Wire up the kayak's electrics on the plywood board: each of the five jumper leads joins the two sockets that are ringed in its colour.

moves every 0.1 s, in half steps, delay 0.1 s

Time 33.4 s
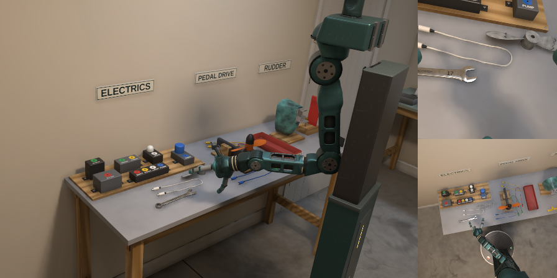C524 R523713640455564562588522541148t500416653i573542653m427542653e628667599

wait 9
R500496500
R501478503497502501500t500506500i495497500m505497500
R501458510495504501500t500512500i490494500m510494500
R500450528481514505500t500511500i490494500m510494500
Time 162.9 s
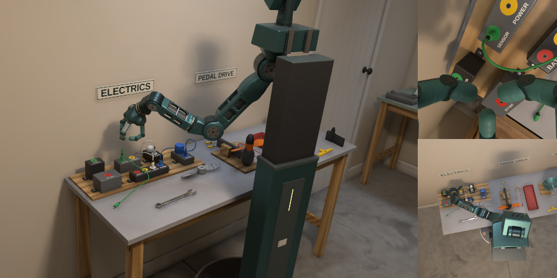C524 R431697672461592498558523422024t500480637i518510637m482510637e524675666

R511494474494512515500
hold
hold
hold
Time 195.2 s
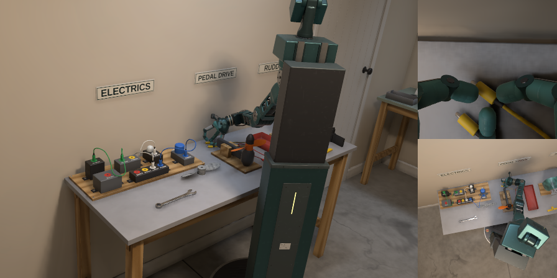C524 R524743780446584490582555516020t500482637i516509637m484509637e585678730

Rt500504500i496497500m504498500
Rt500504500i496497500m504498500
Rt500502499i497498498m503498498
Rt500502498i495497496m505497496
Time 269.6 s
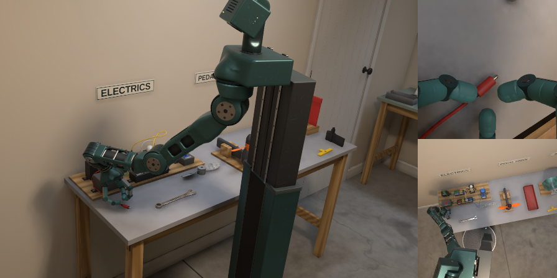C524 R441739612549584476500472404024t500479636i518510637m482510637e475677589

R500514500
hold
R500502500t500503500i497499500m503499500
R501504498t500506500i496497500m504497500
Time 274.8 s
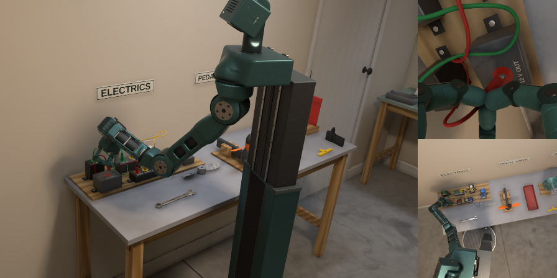C524 R417717645482597516481512403001t500489637i505503634m491505637e482681593

R490508497t500507496
R492508498
R495508497
R499508497m509495493
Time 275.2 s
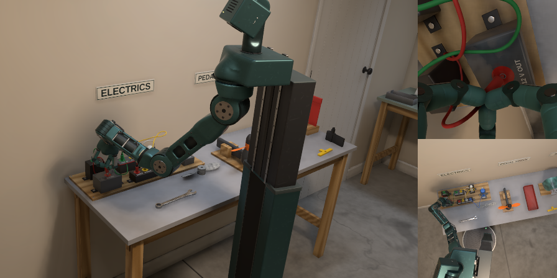C524 R415719645482597516481512403001t500490637i505503635m491505637e481680593

R502510497498500499500
R506508494494500494500t500507495i495497496m510494493
R510504494490500489500t500508494i494496495m511494491
R511504493489500487500t500509494i493496495m512493491
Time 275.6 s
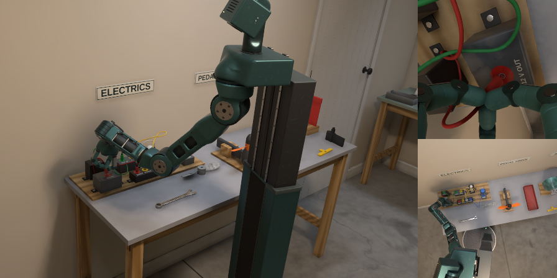C524 R414720644483597515481511402001t500490637i505503634m491505637e480680593

R512504491489500487500i492496494m512493490
R512504491488500486500
R512504491488500486500
R512506491489500484500
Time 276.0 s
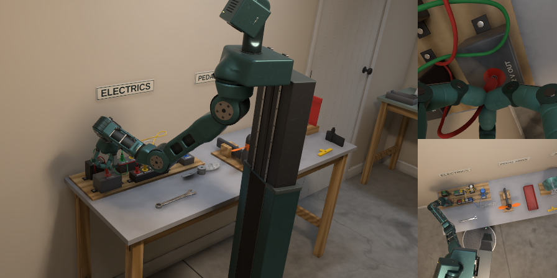C524 R416719643492599506482505402001t500490637i505503635m490505637e476676596

R511506493488500486500
R509506496492500490500
R507506497
hold
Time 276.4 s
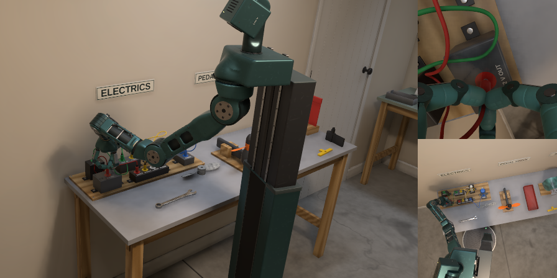C524 R418719642499600501482501402002t500490637i505503635m490506637e474673597

hold
R504508500t500511493i491495492m515492489
R503510502t500511491i489494490m516491487
R504514500t500512491
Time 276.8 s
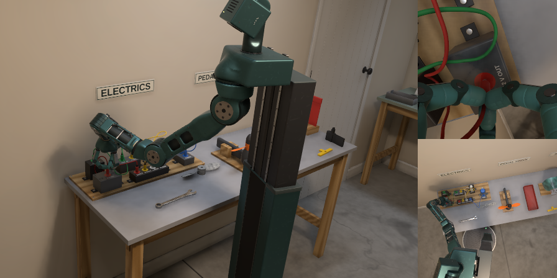C524 R418719642499600501482501402002t500490637i505503635m490506637e474673597

R504520500
R504524500
R505526499
R505528496
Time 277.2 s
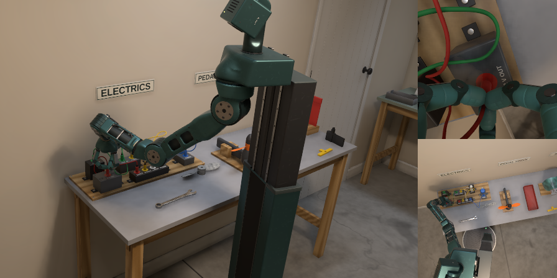C524 R418719642499600501482501402002t500490637i505503634m490506637e474673597

R507532497
hold
hold
R503512499499500497500t500511492
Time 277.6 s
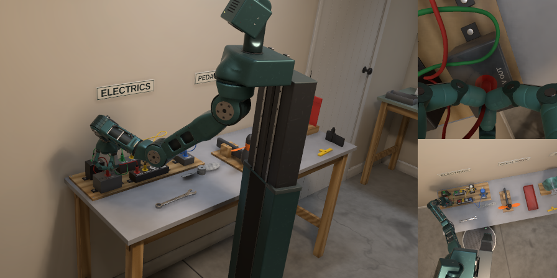C524 R418721642498600501482501402002t500490637i505503634m490506637e475673597

R500502500500500500500t500507495i494497495m511494492
R500500500t500497498i505503500m500500497
Rt500491500i512507502m493504499
Rt500490501i513508503m491505500
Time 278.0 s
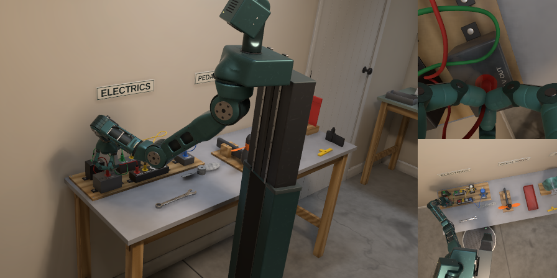C524 R418721642498600501482501402004t500488636i507504634m490506636e475674597

R502496501t500492501i509505502
R502484501t500497500m497502501
R502468501
R502448501t500501500
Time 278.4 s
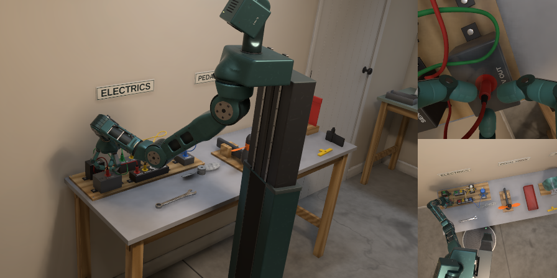C524 R418719642498600501482501402024t500479637i518510636m482510637e475674597

R504430500
R511414504
R521406508503502502500t500497500i502501500m498501500
R536408514512508514500t500491500i507504500m493504500
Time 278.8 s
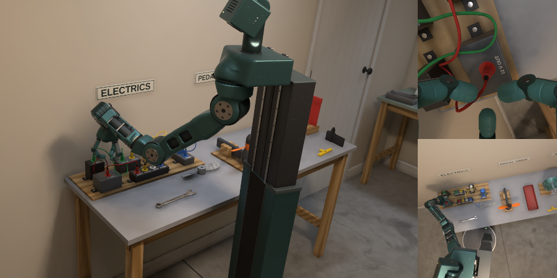C524 R419705643498600502482501402024t500480637i518510636m482510637e473671598

R553422517522514525500t500487502i512507503m488507503
R572442524528516528500t500487507i513508508m487508508
R585458529531516526500t500490507
R592474533532516521500
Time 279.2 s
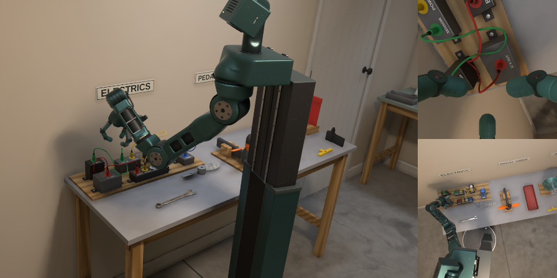C524 R429688647483597517473512404049t500467640i528516640m472516640e479677598

R593486534530516516500
R594496537531514507500
R594502537532512501500
R594506537531510495500
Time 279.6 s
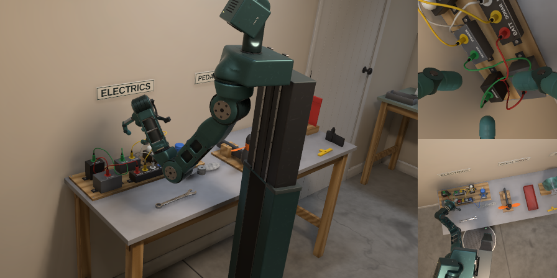C524 R452683656475587544460532414059t500462644i533519644m467519645e498690593

R596508538527510490500
R596510538524512486500
R594512537521514484500
R593512539517516482500
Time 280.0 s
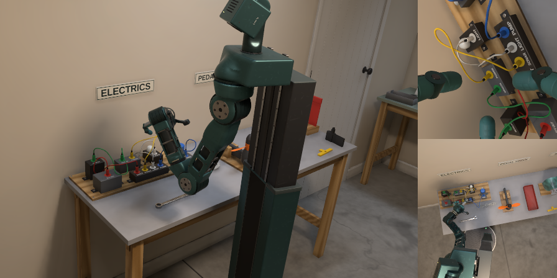C524 R470685664483579559456548424059t500462644i533519644m467519645e509695589

R593512539515516483500
R593514539510518483500
R591516538508518482500
R578514533505516484500
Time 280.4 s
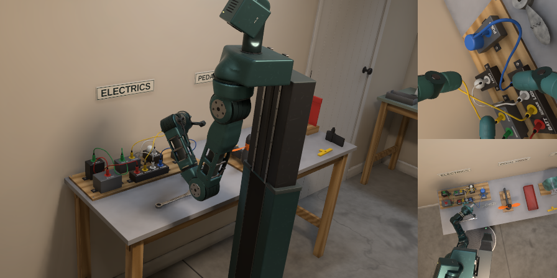C524 R494687674503573569455562436059t500462644i533519644m467519645e520698585

R559510526502514489500
R531506514501510494500
hold
R501500498
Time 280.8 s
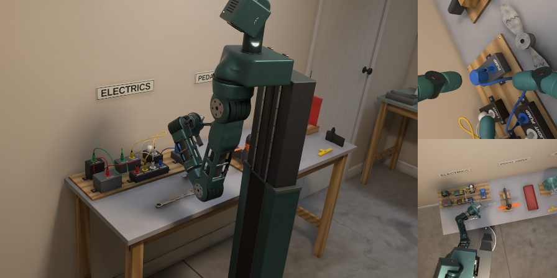C524 R504689679513571569454567441059t500462644i533519644m467519645e521698585

hold
R500500500
hold
hold
R499500502
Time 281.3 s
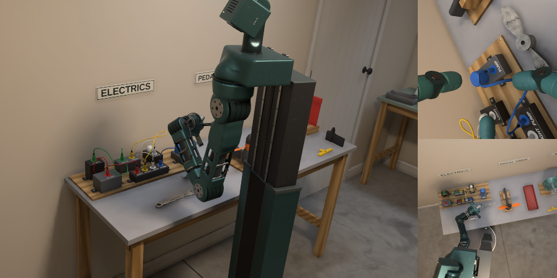C524 R504689679514571570454567441059t500462644i533519644m467519645e521698585

hold
hold
hold
hold
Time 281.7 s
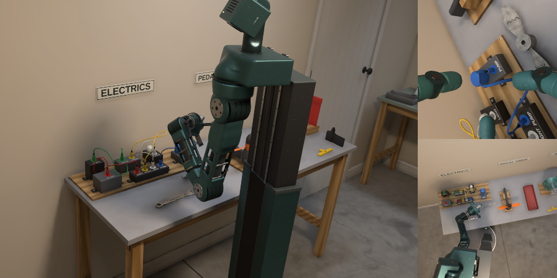C524 R504689679514571570454567441059t500462644i533519644m467519645e521698585

hold
hold
hold
hold
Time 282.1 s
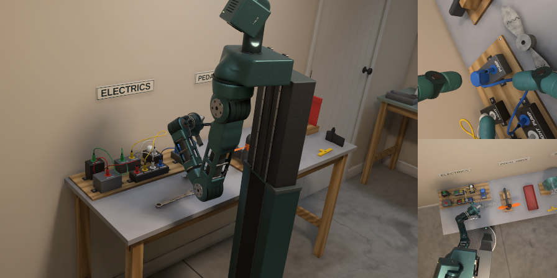C524 R504689679514571570454567441059t500462644i533519644m467519645e521698585

hold
hold
hold
hold
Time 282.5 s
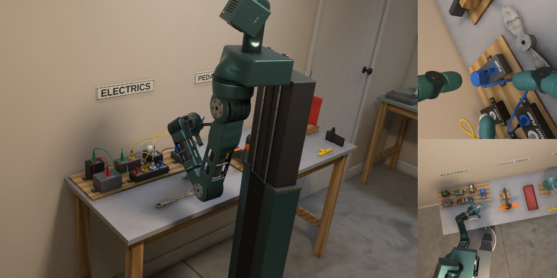C524 R504689679514571570454567441059t500462644i533519644m467519645e521698585

done
